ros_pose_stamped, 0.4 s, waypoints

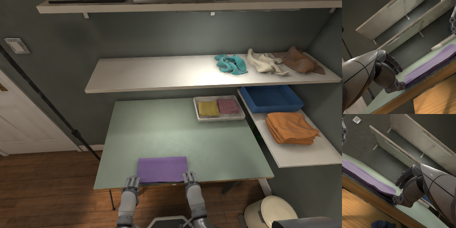R 355 -94 844, 76 8 -64, 64 7 77, 30, tips 15 28 134, 25 74 135, 6 73 136, -11 74 131. L 348 147 845, 76 -6 -64, -64 5 -77, 31, tips 15 -27 134, 24 -74 135, 7 -74 135, -11 -74 131. Base. Camera 128 -5 1623, 65 -4 -76, -6 -100 0
right_pose: {position: {x: 0.3547, y: -0.0940, z: 0.8438}, orientation: {x: 0.605, y: 0.674, z: 0.315, w: 0.283}}
right_gripper: {position: 0.0299}
right_thumb: {thumb_x: 0.0148, thumb_y: 0.0275, thumb_z: 0.1340}
right_index: {index_x: 0.0248, index_y: 0.0737, index_z: 0.1354}
right_middle: {middle_x: 0.0063, middle_y: 0.0735, middle_z: 0.1358}
right_ring: {ring_x: -0.0114, ring_y: 0.0742, ring_z: 0.1312}
left_pose: {position: {x: 0.3482, y: 0.1475, z: 0.8454}, orientation: {x: -0.614, y: 0.667, z: -0.311, w: 0.285}}
left_gripper: {position: 0.0310}
left_thumb: {thumb_x: 0.0147, thumb_y: -0.0270, thumb_z: 0.1344}
left_index: {index_x: 0.0245, index_y: -0.0740, index_z: 0.1354}
left_middle: {middle_x: 0.0067, middle_y: -0.0743, middle_z: 0.1354}
left_ring: {ring_x: -0.0114, ring_y: -0.0743, ring_z: 0.1313}
base: {forward: 0.0000, left: 0.0000, turn_left: 0.000}

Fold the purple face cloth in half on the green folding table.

right_pose: {position: {x: 0.3285, y: -0.0975, z: 0.8536}, orientation: {x: 0.605, y: 0.674, z: 0.315, w: 0.283}}
right_gripper: {position: 0.0300}
right_thumb: {thumb_x: 0.0148, thumb_y: 0.0274, thumb_z: 0.1340}
right_index: {index_x: 0.0247, index_y: 0.0736, index_z: 0.1355}
right_middle: {middle_x: 0.0063, middle_y: 0.0736, middle_z: 0.1357}
right_ring: {ring_x: -0.0114, ring_y: 0.0741, ring_z: 0.1309}
left_pose: {position: {x: 0.3226, y: 0.1494, z: 0.8551}, orientation: {x: -0.614, y: 0.666, z: -0.312, w: 0.285}}
left_gripper: {position: 0.0311}
left_thumb: {thumb_x: 0.0150, thumb_y: -0.0270, thumb_z: 0.1345}
left_index: {index_x: 0.0249, index_y: -0.0745, index_z: 0.1360}
left_middle: {middle_x: 0.0068, middle_y: -0.0739, middle_z: 0.1358}
left_ring: {ring_x: -0.0114, ring_y: -0.0747, ring_z: 0.1309}
base: {forward: 0.0001, left: 0.0000, turn_left: 0.000}
